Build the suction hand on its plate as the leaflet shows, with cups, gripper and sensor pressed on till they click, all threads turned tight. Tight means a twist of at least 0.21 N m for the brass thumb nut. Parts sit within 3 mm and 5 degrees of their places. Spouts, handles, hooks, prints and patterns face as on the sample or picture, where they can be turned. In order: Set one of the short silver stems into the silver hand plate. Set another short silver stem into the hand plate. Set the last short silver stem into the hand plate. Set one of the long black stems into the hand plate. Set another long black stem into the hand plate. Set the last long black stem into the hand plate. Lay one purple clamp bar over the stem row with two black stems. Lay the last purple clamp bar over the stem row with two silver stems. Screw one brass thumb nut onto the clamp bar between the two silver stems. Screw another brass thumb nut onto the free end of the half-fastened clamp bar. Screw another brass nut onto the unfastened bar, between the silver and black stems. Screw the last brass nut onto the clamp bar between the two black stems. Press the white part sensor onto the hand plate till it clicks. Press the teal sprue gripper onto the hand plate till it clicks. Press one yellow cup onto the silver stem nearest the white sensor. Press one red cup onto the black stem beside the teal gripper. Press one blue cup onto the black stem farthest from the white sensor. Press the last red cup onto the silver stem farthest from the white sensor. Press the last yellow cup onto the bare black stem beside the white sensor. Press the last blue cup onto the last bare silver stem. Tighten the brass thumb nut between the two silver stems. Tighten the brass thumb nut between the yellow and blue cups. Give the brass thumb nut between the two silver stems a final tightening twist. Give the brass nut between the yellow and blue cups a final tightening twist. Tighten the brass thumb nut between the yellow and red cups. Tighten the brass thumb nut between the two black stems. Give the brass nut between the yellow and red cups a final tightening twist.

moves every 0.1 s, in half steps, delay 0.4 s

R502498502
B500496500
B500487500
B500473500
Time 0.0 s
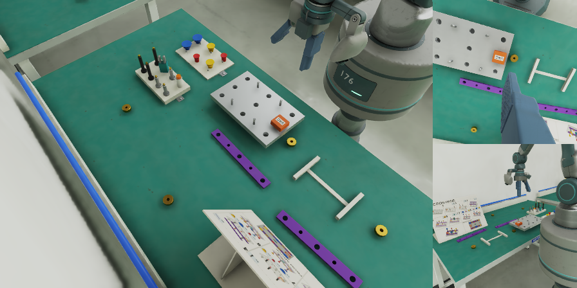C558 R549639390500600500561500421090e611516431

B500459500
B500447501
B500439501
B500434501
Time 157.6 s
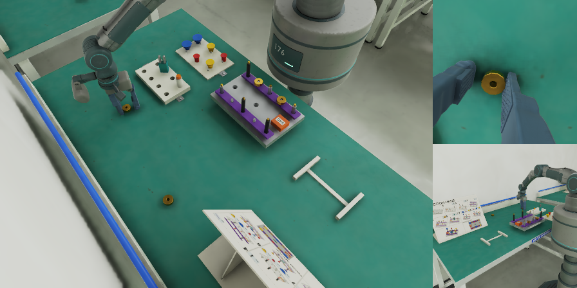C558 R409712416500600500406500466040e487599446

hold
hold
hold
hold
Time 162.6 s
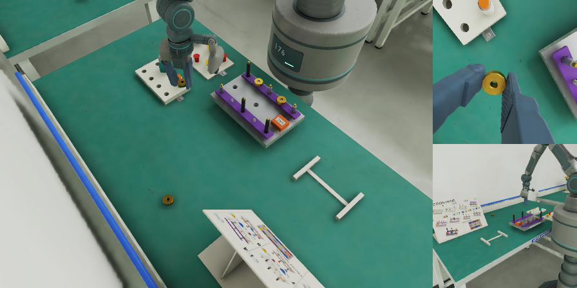C558 R470680415500600500599500484027e520541446

R538494500500460500500
R536492501500460500500
R535492501500460500500
R535494501500460500500
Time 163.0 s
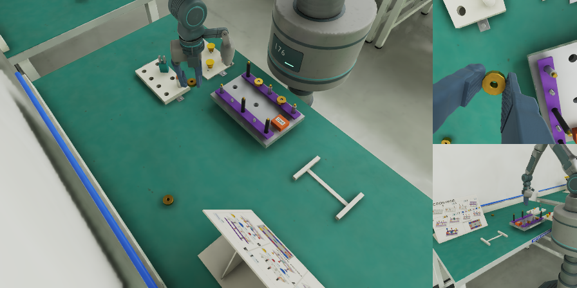C558 R478679415500600500599500512027e525537446

R535494501500460500500
R533494501500460500500
R533494501500460500500
R531496502500460500500
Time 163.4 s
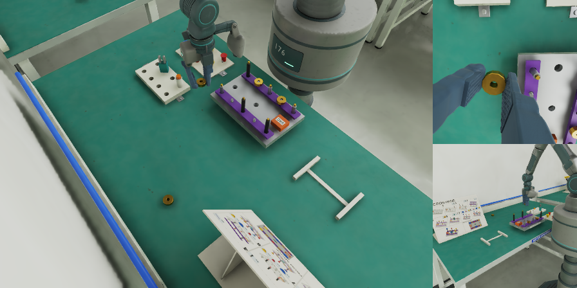C558 R485678415500600500592500540027e529535446

R531494502500460500500
R528496500500460500500
R528496500500460500500
R526498500500460500500
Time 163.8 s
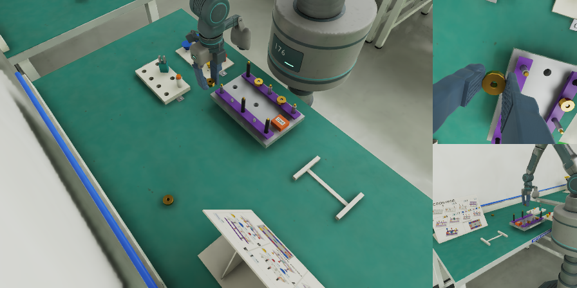C558 R491677415500600499577500564027e532533446

R523496503500460500500
R523496503500460500500
R522496501500460500500
R522496501500460500500
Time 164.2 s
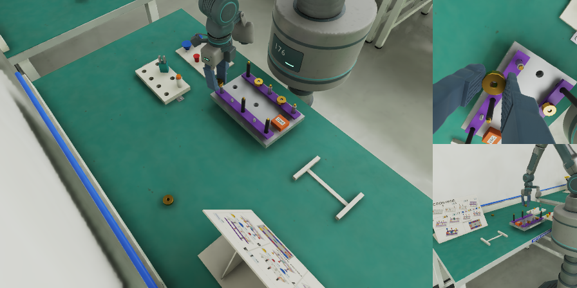C558 R497677415500600500556500583027e535531446

R522498501500462500500
R520500501500466500500
R516500502500472500500
R512500502500478500500
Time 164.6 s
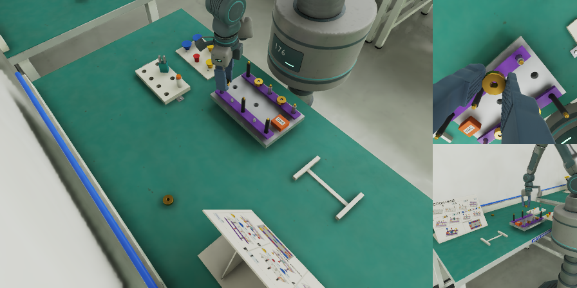C558 R501677415500600500530500595027e537530446

R508500501500486500500
hold
hold
hold
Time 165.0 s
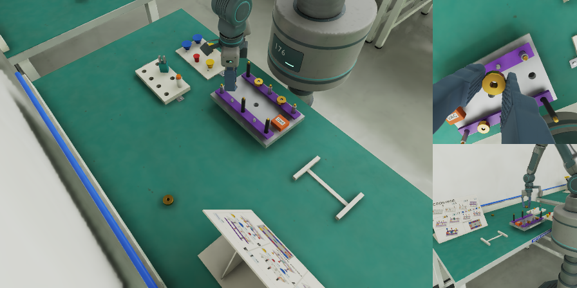C558 R504677415500600500508500600027e539529445

hold
hold
R501498504
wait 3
R502504502
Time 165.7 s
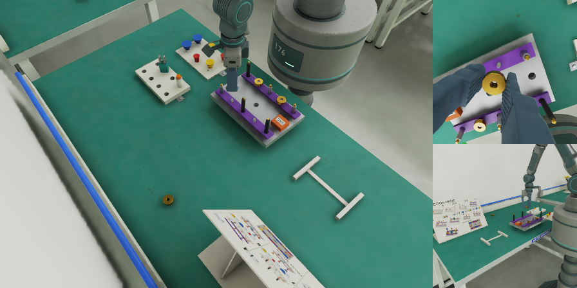C558 R505677415500600500504500600027e539529445

R502516502
R502534502
R502546502
R502552502498498502500
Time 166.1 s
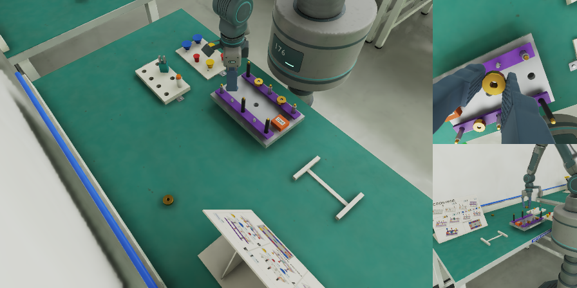C558 R505678415500600500504500600027e539529445

R502550502
R502538502
R502524500
R502514502
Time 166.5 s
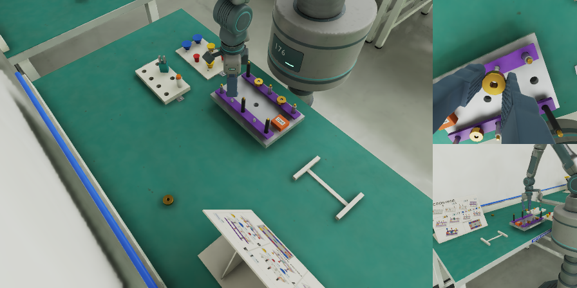C558 R505685415501600500504500600027e535533442

R500510502
hold
R502502502
hold
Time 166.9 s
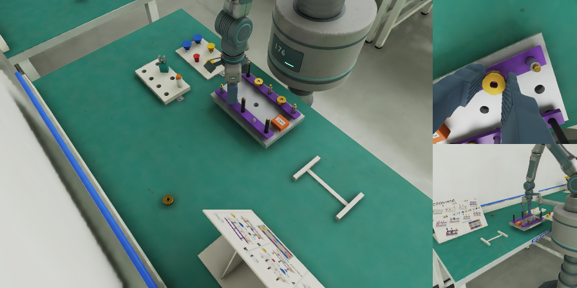C558 R505693415500600499503501600027e530538437

hold
hold
R502500502
R502502502500508500500
R508504501500548498500
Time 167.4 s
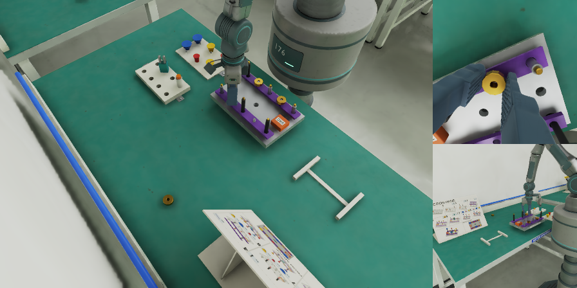C558 R505694415500600499503501600027e529540436

R512502500500592498500
R516500498500616498500
R514500496500612498510
R510498497503574495506
R507496495507532491500
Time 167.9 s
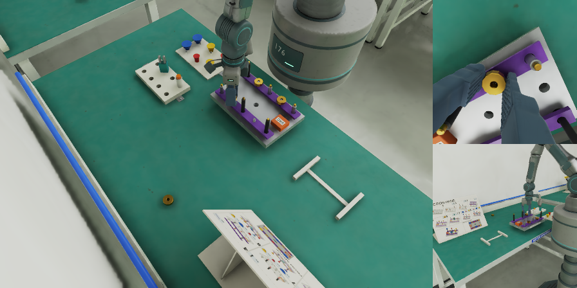C558 R506695415500600500524500597028e529540436

R514496484505506491500
R524496474
R528498484500498500500
R521498505
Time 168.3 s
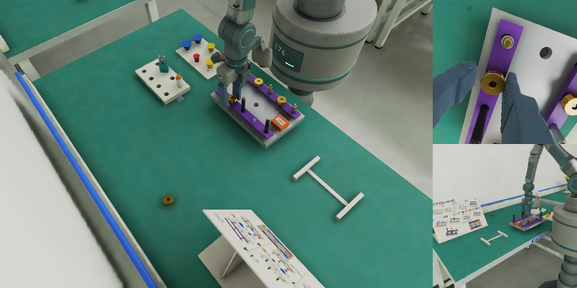C558 R508695414502600502577498564037e530540434

R490498542
R460498560
R457498549
R478498513
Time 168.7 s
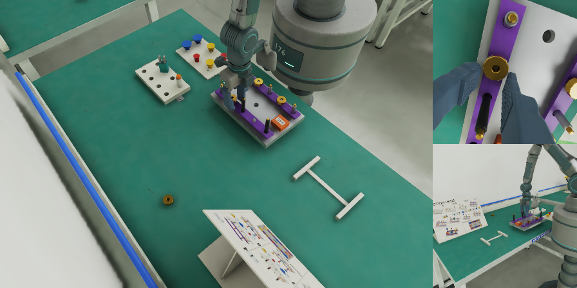C558 R512695411504600504577494563034e532541432

R513498466
R542498443
R547498461
R528498498
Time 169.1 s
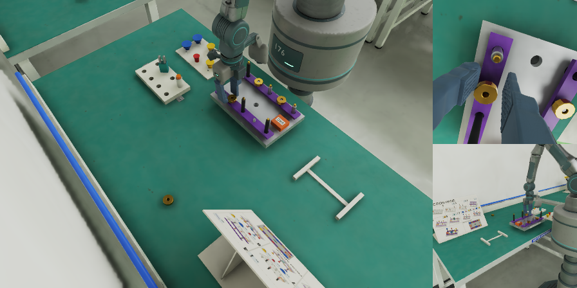C558 R506695418505600503577494563034e528540437

R490498540
R458498561
R457498549
R478498513
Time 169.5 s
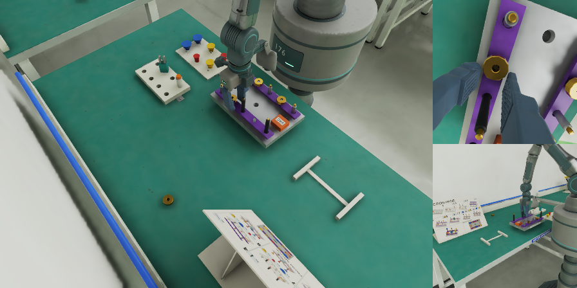C558 R512695411504600504577494563034e532541432

R513498466
R540498444
R547498461
R528498496
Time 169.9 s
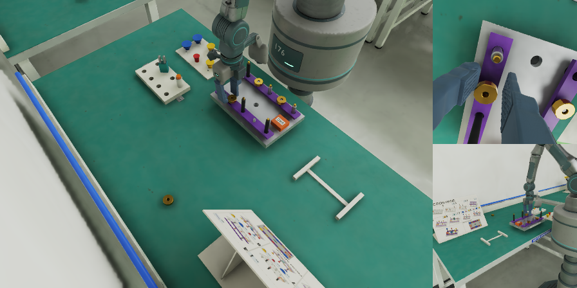C558 R506695418505600503577494564034e528540436

R490498540
R458498561
R457498551
R478498513
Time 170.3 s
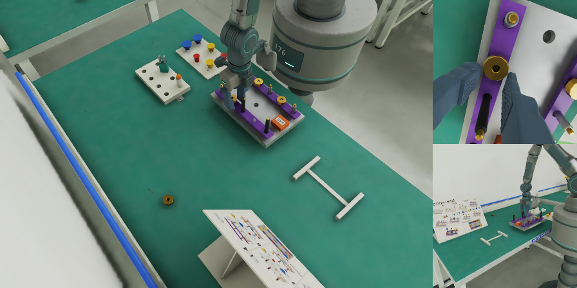C558 R512695411504600504577494563034e532541432

R513498466
R540498444
R547498461
R528498496
